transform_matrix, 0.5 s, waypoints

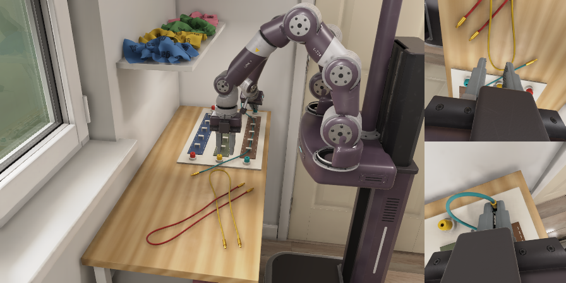R 325 -461 51, -13 -68 -72, -98 19 1, 8. L 393 124 129, 0 1 -100, 100 -1 0, 30. Base. Camera 271 1201 713, 13 -88 -46, -99 -15 0
right matrix: -0.130 -0.982 -0.134 0.325 -0.705 0.187 -0.684 -0.461 0.697 0.006 -0.717 0.051; gripper: 0.008
left matrix: 0.008 1.000 -0.003 0.393 1.000 -0.008 0.008 0.124 0.008 -0.003 -1.000 0.129; gripper: 0.030
base: 0.000 0.000 0.000

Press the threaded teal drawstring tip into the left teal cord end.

right matrix: -0.130 -0.982 -0.134 0.325 -0.705 0.187 -0.684 -0.461 0.697 0.006 -0.717 0.048; gripper: 0.024
left matrix: 0.008 1.000 -0.002 0.392 1.000 -0.008 0.008 0.125 0.008 -0.002 -1.000 0.130
